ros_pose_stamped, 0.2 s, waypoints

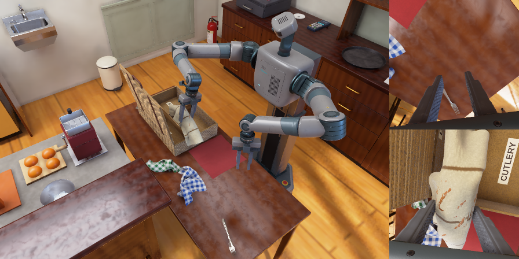R 604 -170 246, 22 -1 -97, -97 0 -22, 68. L 568 289 243, 13 16 -98, -76 65 0, 41. Base. Camera 1257 871 1403, -39 -58 -71, -82 58 -1
right_pose: {position: {x: 0.6044, y: -0.1699, z: 0.2464}, orientation: {x: -0.702, y: 0.703, z: -0.083, w: 0.076}}
right_gripper: {position: 0.0681}
left_pose: {position: {x: 0.5683, y: 0.2891, z: 0.2432}, orientation: {x: -0.417, y: 0.903, z: 0.044, w: 0.094}}
left_gripper: {position: 0.0411}
base: {forward: 0.0000, left: 0.0000, turn_left: 0.000}

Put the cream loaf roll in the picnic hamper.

right_pose: {position: {x: 0.6044, y: -0.1702, z: 0.2467}, orientation: {x: -0.702, y: 0.703, z: -0.080, w: 0.076}}
right_gripper: {position: 0.0666}
left_pose: {position: {x: 0.5682, y: 0.2888, z: 0.2433}, orientation: {x: -0.417, y: 0.903, z: 0.043, w: 0.094}}
base: {forward: 0.0000, left: -0.0076, turn_left: 0.000}
